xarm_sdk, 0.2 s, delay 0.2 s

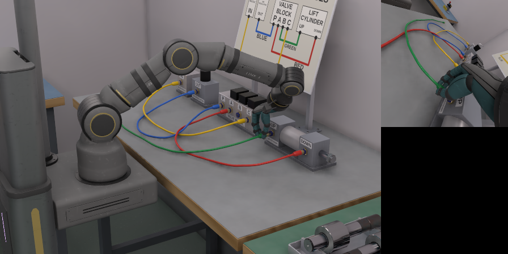R 531 -71 914, 0 0 -100, -5 100 0, 7, tips 13 30 105, 19 49 106, 5 50 106. Base. Camera -464 -1398 1617, 46 80 -38, 87 -50 -1
arm.set_servo_cartesian([530.6, -70.9, 913.9, -179.7, 0.2, -177.1])
arm.set_gripper_position(74)
arm.move_thumb(12.7, 29.8, 104.6)
arm.move_index(19.5, 49.1, 106.0)
arm.move_middle(5.3, 49.8, 105.5)
base.move(0.0, 0.0, 0.0)

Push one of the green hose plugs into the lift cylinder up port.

arm.set_servo_cartesian([539.3, -73.2, 914.7, -179.7, 0.2, -177.1])
arm.set_gripper_position(0)
arm.move_thumb(18.8, 68.1, 80.5)
arm.move_index(15.3, 27.2, 95.0)
arm.move_middle(3.3, 29.8, 94.5)
base.move(-0.1, 0.0, 0.0)
